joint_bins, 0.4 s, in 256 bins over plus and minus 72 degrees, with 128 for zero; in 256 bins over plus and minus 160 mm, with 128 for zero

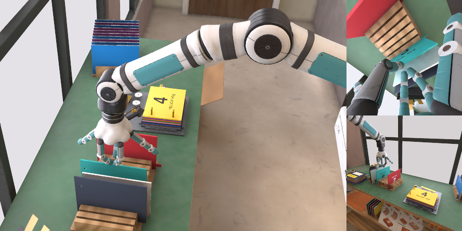R joints -1 64 59 0 56 -91, 756 11 180, 0 0 -100, -4 100 0, 12, tips 0 -14 146, 113 -36 129, 8 11 147, -8 12 147, -110 -36 132. Torso joints 841. Base. Camera 462 920 1076, 11 -78 -61, -98 -19 6

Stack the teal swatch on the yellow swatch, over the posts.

128 130 125 128 128 128 19 128 128 128 128 128 128 128 128 128 128 128 128 128 128 128 128 128 128 128
